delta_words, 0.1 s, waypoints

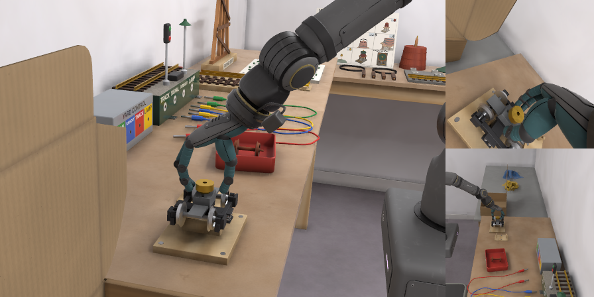R -9 318 725, 1 100 0, -99 1 16, 38, tips 13 14 104, 18 64 105, 3 64 105. Base. Camera 404, 2 34 94, 100 -5 0

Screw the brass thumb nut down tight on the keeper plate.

R left 1 up 1 away 1 ccw 29 open 1t500500500i500501500m500500500 B499501500
